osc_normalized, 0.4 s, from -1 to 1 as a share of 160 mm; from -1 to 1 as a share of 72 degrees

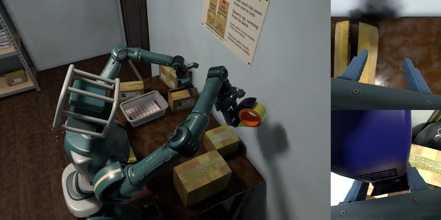R 571 -185 1123, 23 -43 -87, -87 -48 1, 58. L 600 221 941, 34 -10 -94, -25 -97 2, 63. Base. Camera 43 -683 1895, 28 63 -73, 91 -42 -2

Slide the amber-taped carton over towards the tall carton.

[0.000, 0.000, 0.000, 0.000, 0.000, 0.000, 0.13, -0.026, 0.348, -0.026, 0.018, 0.032, 0.077, -0.14, 0.000, 0.000, 0.000]
